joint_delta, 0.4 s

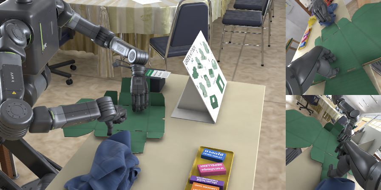R joints 37 59 -59 108 105 -48 -63, 356 -156 51, 2 24 -97, 7 97 24, 30, tips 16 16 107, 16 78 108, 6 43 74, -10 40 66, -22 39 60. L joints 44 38 -62 98 75 -60 -37, 411 80 17, -1 0 -100, -15 99 0, 26, tips 16 -26 124, 21 -67 125, 4 -67 125, -12 -68 122, -28 -69 110. Torso joints 315. Base. Camera 625 -1454 869, -10 88 -46, 99 12 0

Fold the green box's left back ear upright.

R415538465566377644607501t500500500i500500500m500500501r499500500l501500500 L492501498495500509491499t498498500i500499501m500500500r500500500l500500500 B500500500
